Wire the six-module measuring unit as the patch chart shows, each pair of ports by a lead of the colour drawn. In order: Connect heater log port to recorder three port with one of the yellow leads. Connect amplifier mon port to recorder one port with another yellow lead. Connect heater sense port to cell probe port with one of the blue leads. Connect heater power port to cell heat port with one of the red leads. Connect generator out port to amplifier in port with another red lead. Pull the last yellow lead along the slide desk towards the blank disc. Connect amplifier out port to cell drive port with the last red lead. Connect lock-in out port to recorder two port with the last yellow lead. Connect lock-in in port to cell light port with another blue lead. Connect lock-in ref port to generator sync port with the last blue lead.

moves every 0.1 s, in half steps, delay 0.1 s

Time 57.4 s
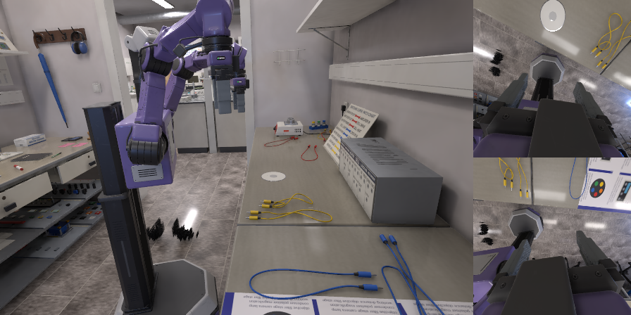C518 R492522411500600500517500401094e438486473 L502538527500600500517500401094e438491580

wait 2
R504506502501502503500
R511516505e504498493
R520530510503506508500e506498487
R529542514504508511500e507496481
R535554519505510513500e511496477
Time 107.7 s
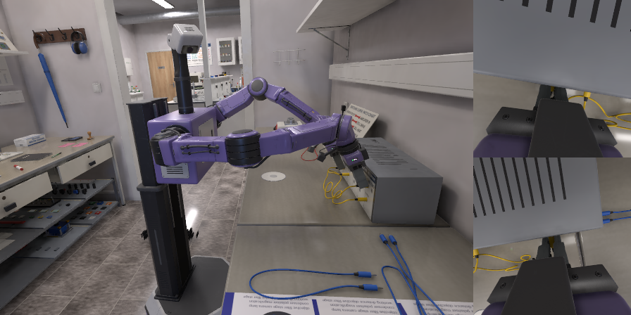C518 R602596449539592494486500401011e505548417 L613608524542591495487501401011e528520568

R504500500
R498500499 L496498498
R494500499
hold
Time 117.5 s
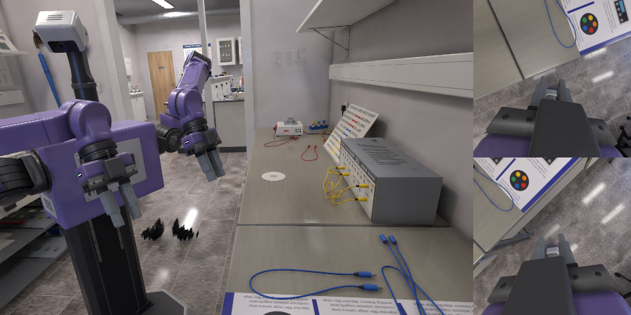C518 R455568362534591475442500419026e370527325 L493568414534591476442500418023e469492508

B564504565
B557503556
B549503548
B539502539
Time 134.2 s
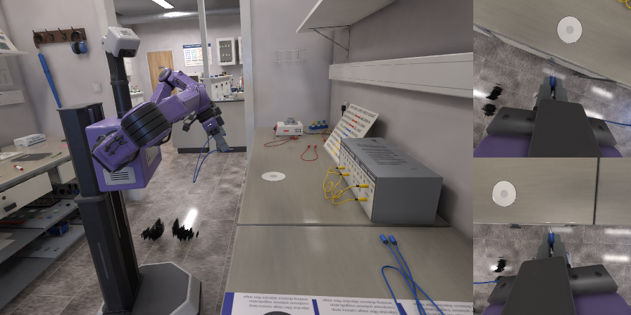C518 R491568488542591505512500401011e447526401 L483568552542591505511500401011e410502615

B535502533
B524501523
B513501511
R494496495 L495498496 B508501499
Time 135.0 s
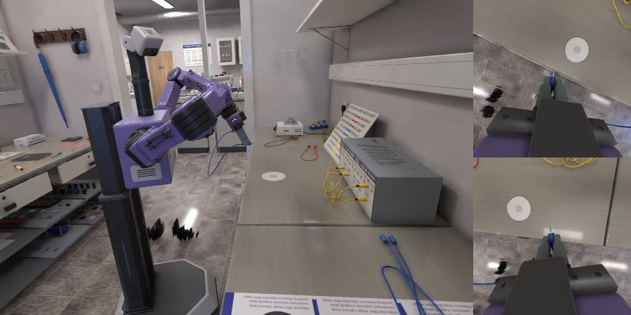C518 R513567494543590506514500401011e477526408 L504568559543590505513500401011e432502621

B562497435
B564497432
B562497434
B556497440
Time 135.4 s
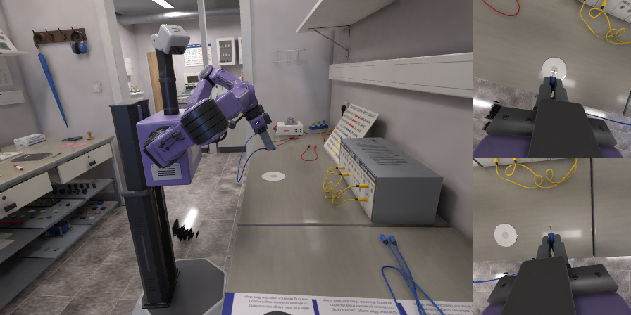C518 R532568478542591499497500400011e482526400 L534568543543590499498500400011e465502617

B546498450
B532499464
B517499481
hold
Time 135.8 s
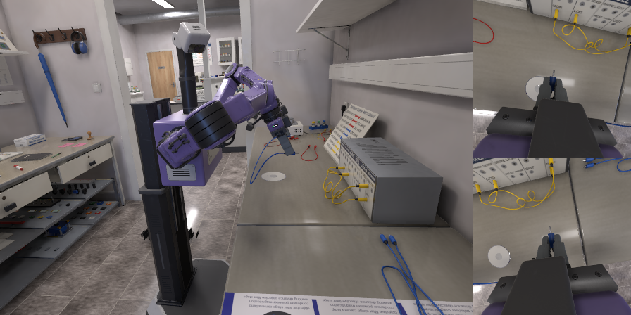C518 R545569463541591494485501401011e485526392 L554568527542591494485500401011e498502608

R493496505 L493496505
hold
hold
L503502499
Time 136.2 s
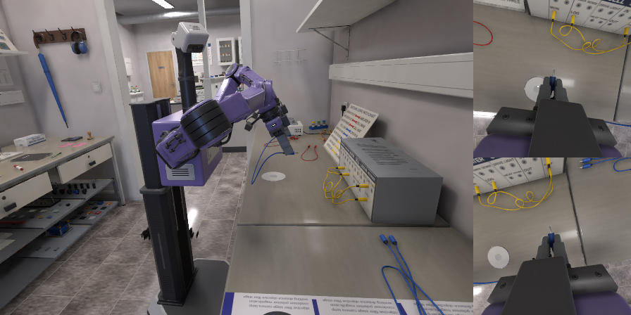C518 R544568463542591494484500401011e485526391 L554568528542590493485500401011e501502608

hold
hold
hold
hold
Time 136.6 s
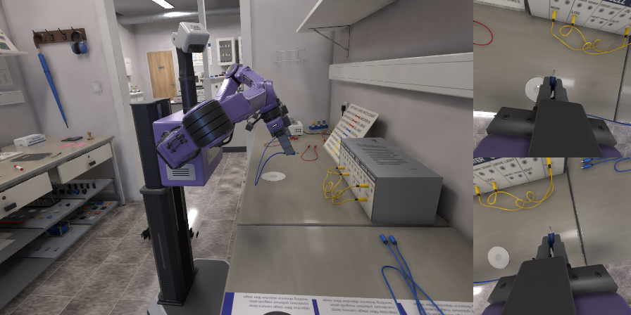C518 R544568463542591494485500401011e485526391 L554568528542590493485500401011e500502608

hold
B500500500
hold
hold
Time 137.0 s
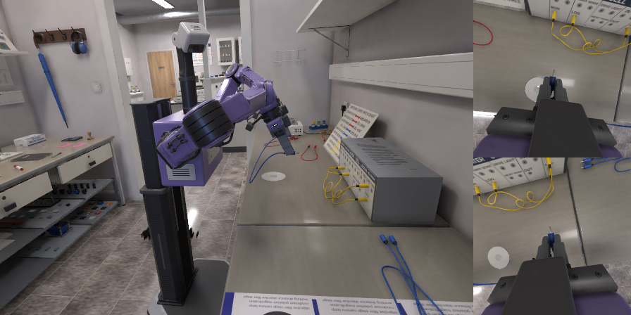C518 R544568463542591494485500401011e485526391 L554568528542590493485500401011e500502608

hold
hold
hold
hold
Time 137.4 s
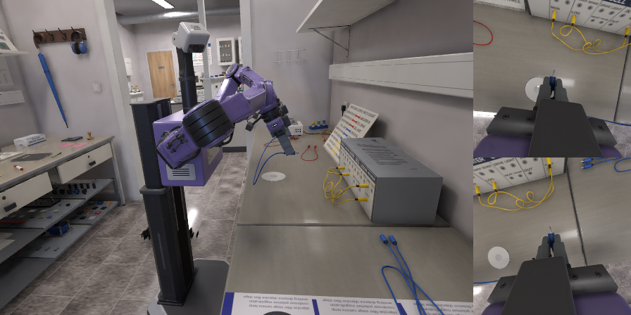C518 R544568463542591494485500401011e485526391 L554568528542590493485500401011e500502608

hold
hold
hold
hold
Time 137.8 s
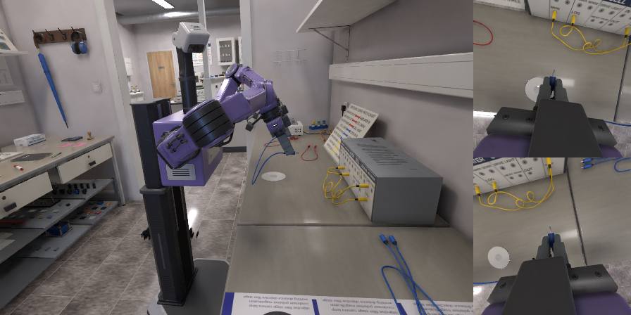C518 R544568463542591494485500401011e485526391 L554568528542590493485500401011e500502608

hold
hold
hold
hold
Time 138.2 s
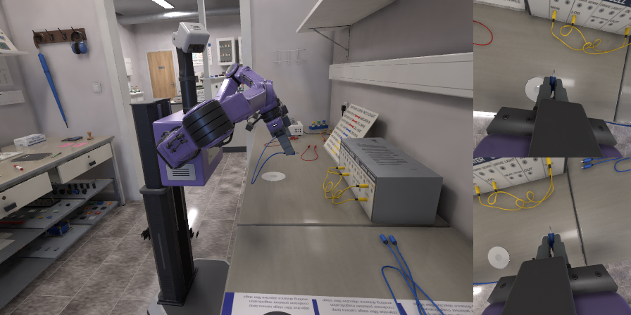C518 R544568463542591494485500401011e485526391 L554568528542590493485500401011e500502608

R514504498 L511504492e518508495
R532510493 L527510482e536514486
R565520490 L552522463e556514463
R596530482 L576532448e565510440
R624538478500498500500 L599542430e572506413
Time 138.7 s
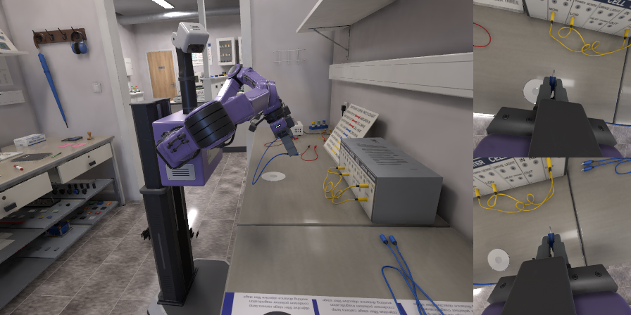C518 R550570462542591494484500401011e489528393 L559570524542591494485500401011e508504603

R641544476 L615548420500500500500
R641544476e557538530 L623550413
R627542477e553536533 L625554412498500499500
R600532482e540530526 L618558418498500499500
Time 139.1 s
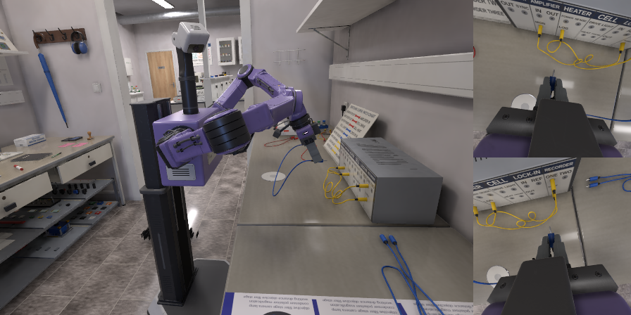C518 R573577459541591494485500401011e498534398 L577578511541591495485501401011e521507585

R571520488499498497500e528520520 L607562428
R539510493 L585562444
L567562459
L547554476
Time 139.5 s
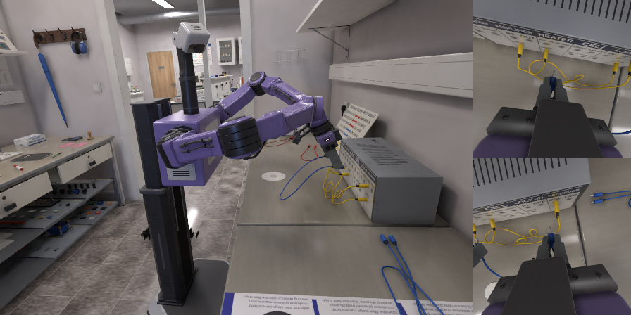C518 R584581457541591494486500401011e502536401 L593587500540591494486500401011e529515573

L532542489
L524526496
L517514497
L514506498
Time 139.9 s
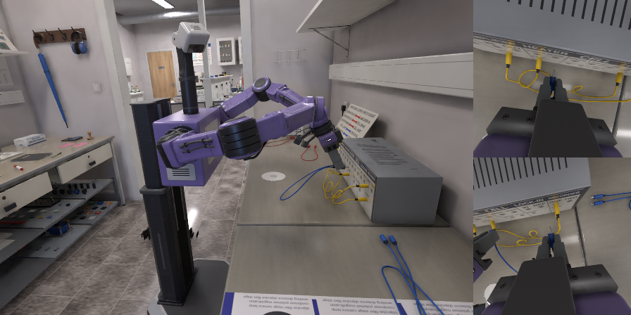C518 R584581457542591494486500401011e502537401 L600595497541591494485500401011e533521568

L512502499
L509500500
L507498499
hold
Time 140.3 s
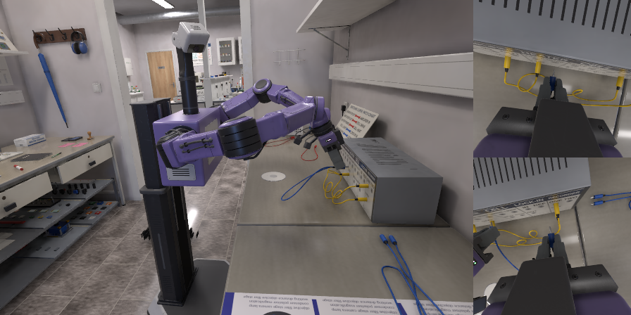C518 R584581457542591494486500401011e502537401 L602596497541591494485500401011e533522566

hold
L500500500
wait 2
L506498501500498500500
L512498499
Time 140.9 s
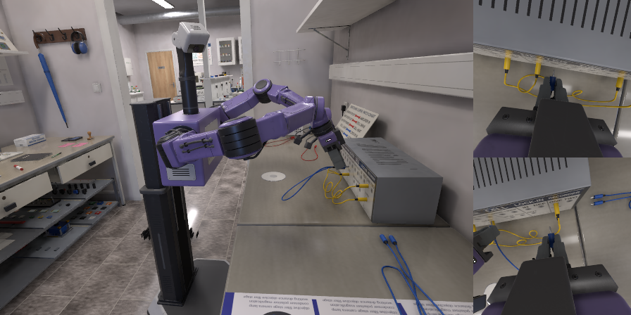C518 R584581457542591494486500401011e502537401 L603596497541591494485500401011e533523566

L516498499
L514498498
L514498498
L512500499
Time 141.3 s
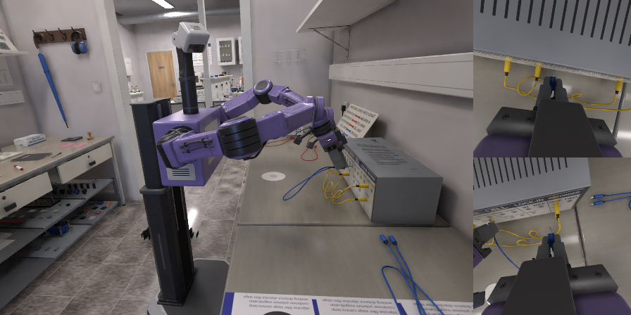C518 R584581457542591494486500401011e502537401 L605595497541591494486500401011e534524565

L512500499
L512500499
hold
hold
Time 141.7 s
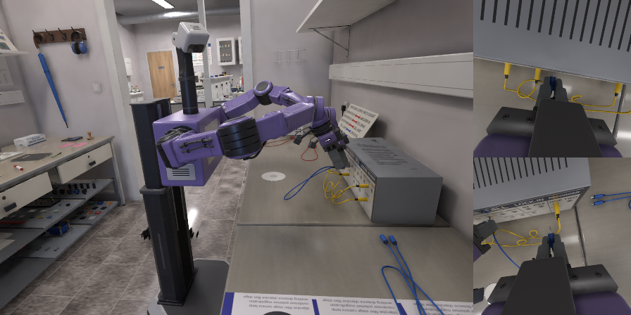C518 R584581457542591494486500401011e502537401 L606595497541591494486500401011e534525564

hold
L512500497
L519500498
L524500496e507518495
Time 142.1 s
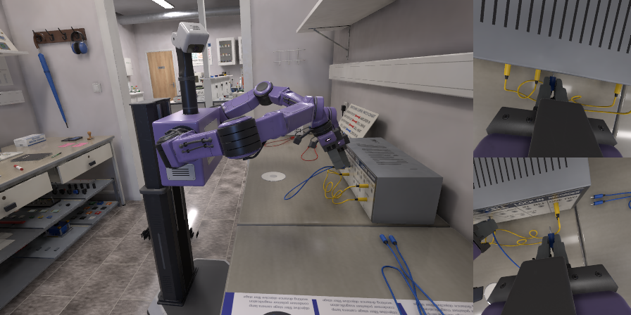C518 R584581457542591494486500401011e502537401 L607595496541591495486500401011e534526563

L524500496
L527500495
L529500496
L529502496
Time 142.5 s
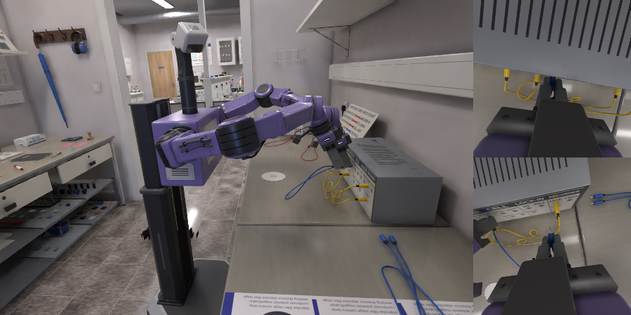C518 R584580457542590494486500401011e502537401 L609595496539592495486500401011e535528562

hold
hold
L519500498
L514500498
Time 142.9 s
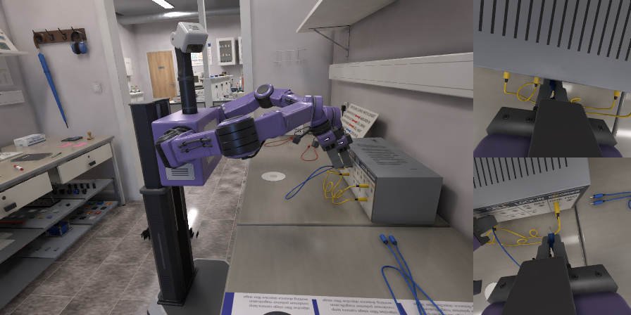C518 R583580457542590494486500401011e502537401 L609595496539592495486500401011e536528562

L507500499
L502500501
L497500501
L496500500
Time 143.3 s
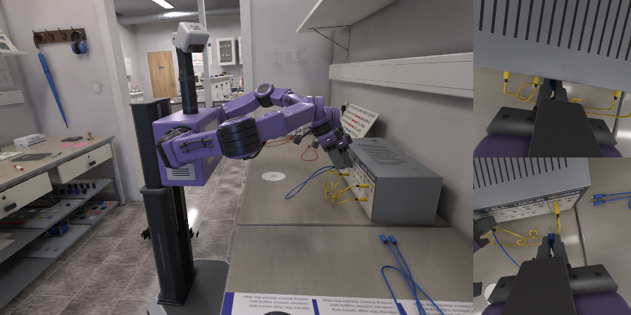C518 R584581457542591494486500401011e502537401 L609595496541591495486500401011e535527563

hold
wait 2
L498500499
L498500499499500502512
hold
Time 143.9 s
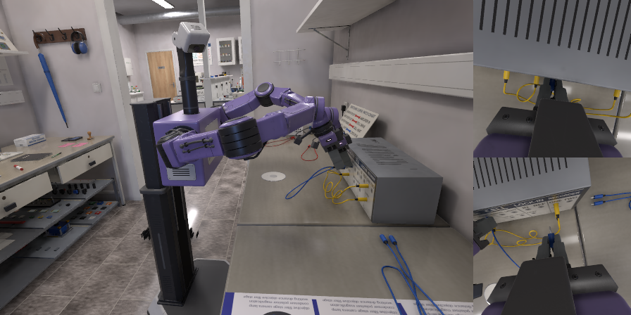C518 R585581457542591494486500401011e502537401 L609595496542591494486500401011e535526563

hold
hold
hold
L497494501
L495486502
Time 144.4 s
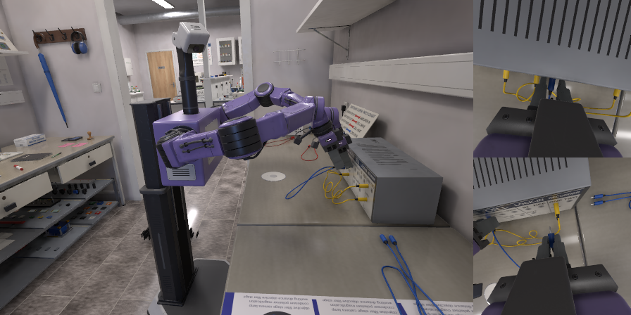C518 R584581457542591494486500401011e502537401 L609596496541591494486500401023e535527563

L486470506
R501500503 L475456510
R504502511 L459442524
R508504524 L444434542e470446561
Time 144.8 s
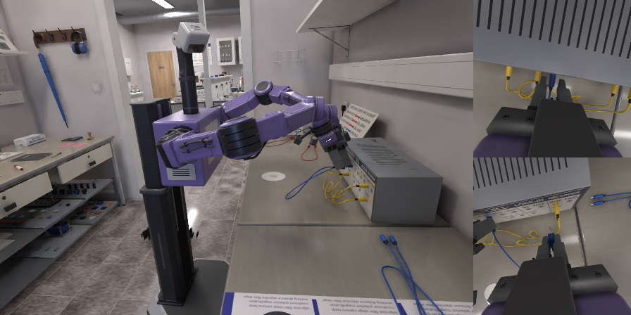C518 R584581457542591494486500401011e502537401 L607592497541591494486499401023e534524565

R517508546 L431430564e460440585
R528514570 L419432583500500500500e452442603
R537524587 L410434596e440444613
R541538594 L408440602e434456617
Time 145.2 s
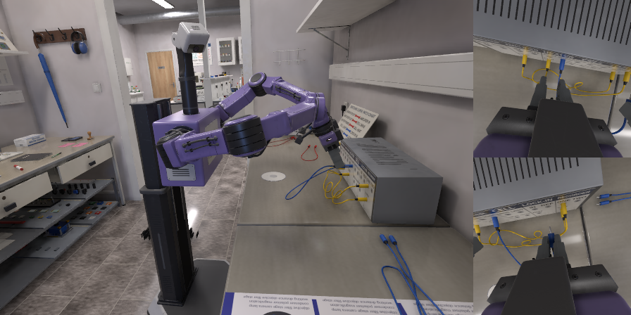C518 R587582463542591494486500401011e506536406 L596580506542591494486500401023e528514577

R537552583 L414448594e434468608
R531566564 L426456584e439480593
R522578537 L442466563e451490567
R516586517 L459476542e466496548
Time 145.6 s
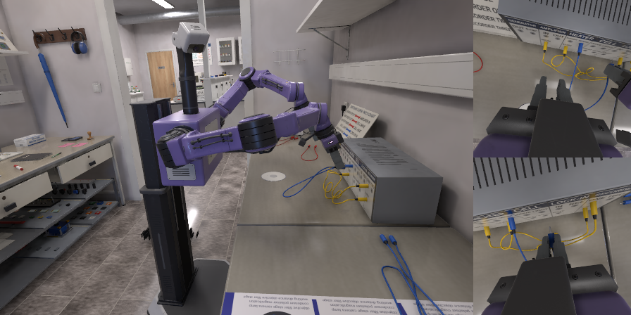C518 R593590477541591494486499401011e514539418 L582571521542590493486499401023e517507596

R514582503 L478486523
R514572498 L490494511
R514552498
R514534498e507526508
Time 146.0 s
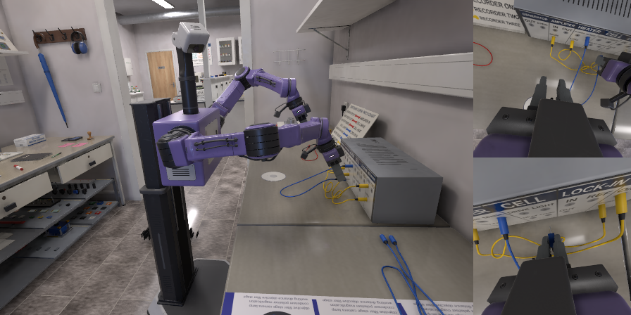C518 R596605479542591494486500401011e517546421 L577568527542591494486499401023e512507602

R514518498e505518507
R514508498 L500500500
R513502495
R510500498
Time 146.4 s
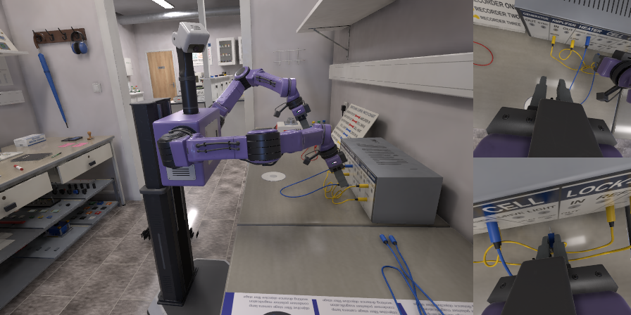C518 R599608479542591494486500401011e518548422 L577568527541591494486500401023e512507602

R507498499
R504500500
hold
hold
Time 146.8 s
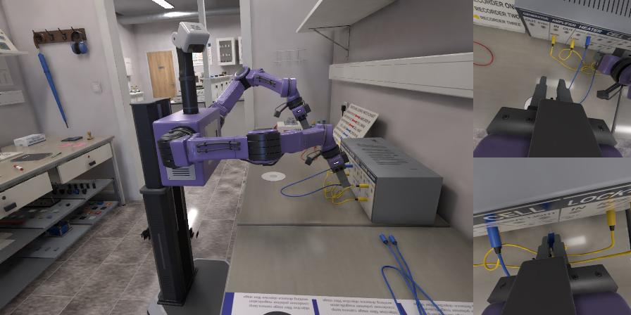C518 R600608478542591494486500401011e518549423 L577568527541591494486500401023e512507602

hold
R504500500
R509500500
R512500499500502500500
R512500497
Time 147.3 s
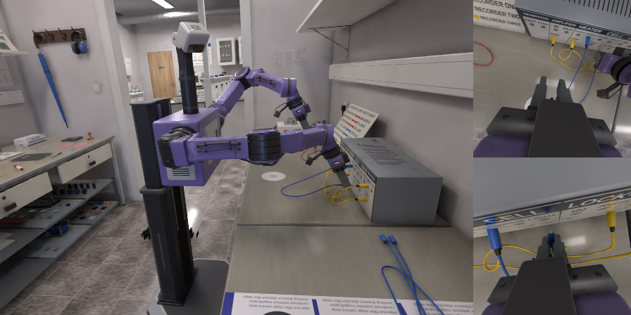C518 R601608478542591494486500401011e518549423 L577568527541591494486500401023e512507602

R512500497
R512500497
R512498499
R512500497
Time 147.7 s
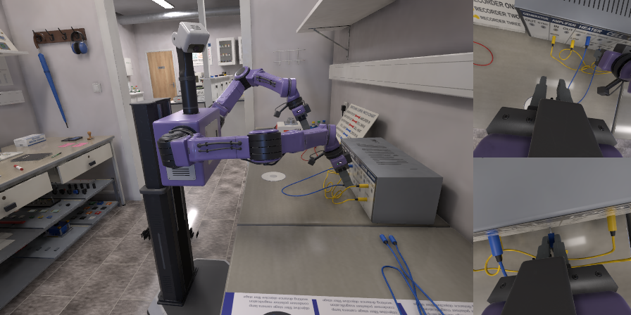C518 R603608478542591494485500401011e519549425 L577568527541591494486500401023e512507602

hold
hold
hold
hold
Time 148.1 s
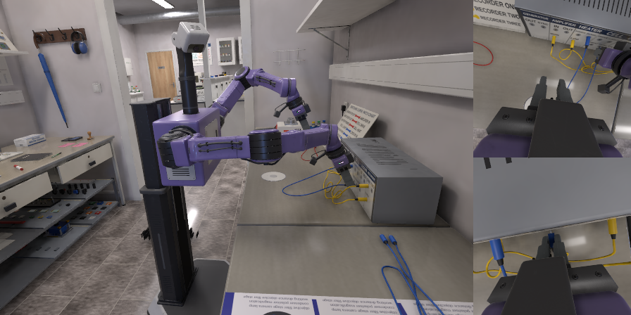C518 R604608478542591494485500401011e519549426 L577568527541591494486500401023e512507602

R508500497
R515500496
R520500496
R522500495
R525500494
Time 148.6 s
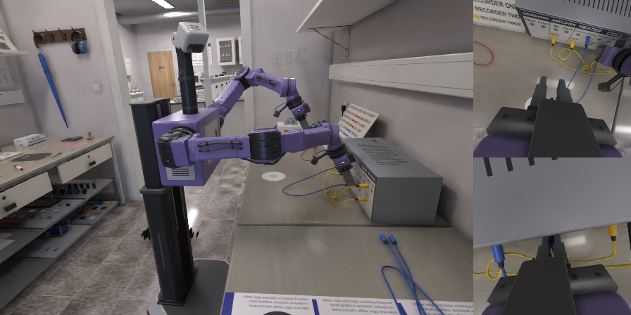C518 R606608478541591494485500401011e520550427 L576568527542591494486500401023e512507602

R522500495
hold
hold
hold
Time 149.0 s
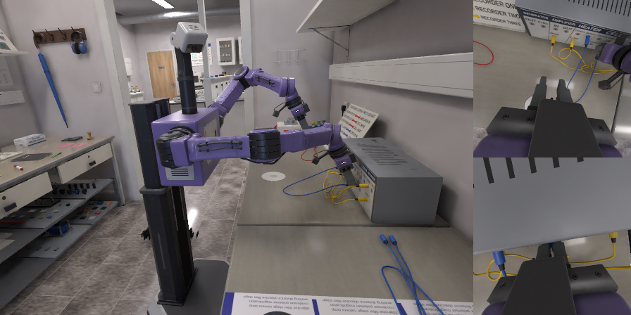C518 R606608478540591494486500401011e520550428 L576567527542591494486500401023e512507602

hold
R513500495
R508500497e496504489
R501500498
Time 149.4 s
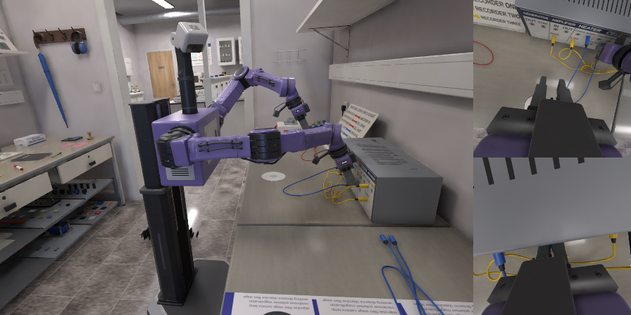C518 R606608478540592494486500401011e520550429 L576567527542591494486500401023e512507602

R498500499
R496500500
hold
hold
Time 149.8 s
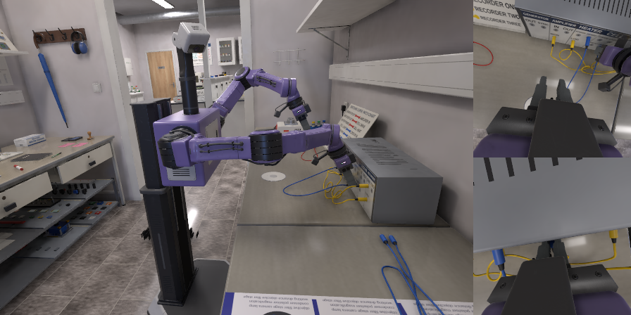C518 R606608478542591494485500401011e519550426 L577568527541591494486500401023e512507602

hold
R498498499
R498498499499500502512
hold
hold
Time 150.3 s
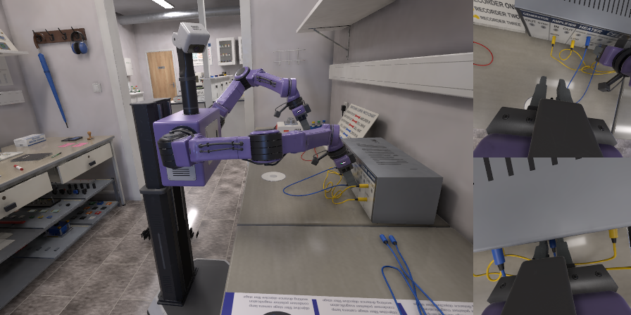C518 R606608477542591494485500401023e519550426 L577568527541591494486500401023e512507602

R500500500
L498500499
R497494501 L487500500
R493486501 L470500501
R486468502 L445500502
